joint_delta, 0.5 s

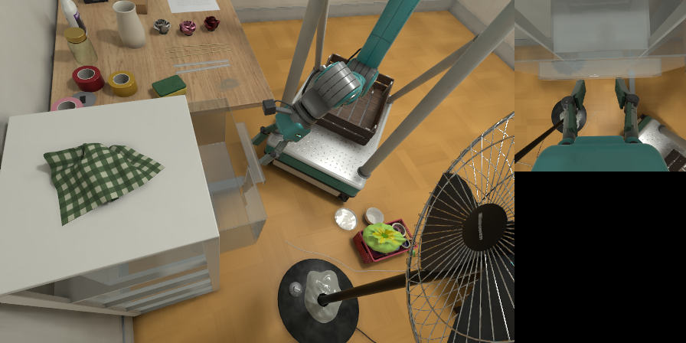R joints 7 15 111 -21 -95 30, 892 -159 849, 42 -42 -80, -70 -71 0, 51. Camera 1266 -49 1392, -50 -14 -86, -46 88 12

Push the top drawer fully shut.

R557587368530563470499
